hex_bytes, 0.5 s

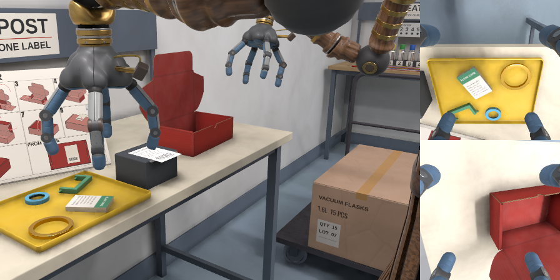R 154 204 1433, -18 94 -29, -96 -24 -17, 159, tips 0 -89 179, 89 0 179, 0 89 179, -89 0 179. L -199 232 741, 1 100 1, 16 1 -99, 158, tips 0 88 179, 89 0 179, 0 -89 179, -89 0 179. Base. Camera 1264, 0 29 96, 100 0 0

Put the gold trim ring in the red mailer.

7FB80A8058008008002F88008008008008008008008008008008008003FA773B187E37F583D5C18007858007188007F98008ED7FF8F78007FF800800800
